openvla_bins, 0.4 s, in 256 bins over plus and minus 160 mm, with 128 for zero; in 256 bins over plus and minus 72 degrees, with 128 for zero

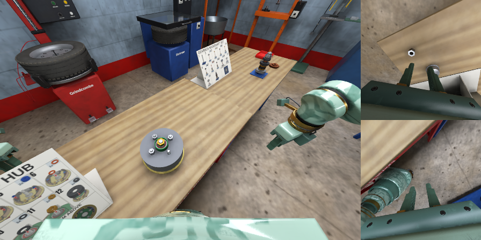R 345 90 439, 0 65 76, 93 -28 23, 27. L -657 193 479, 7 78 62, 99 -15 8, 35. Base. Head 0 50. Camera 584, 0 -64 -77

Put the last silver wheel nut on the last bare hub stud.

128 128 128 128 128 128 63 112 142 138 127 119 121 82 128 128 128 128 128
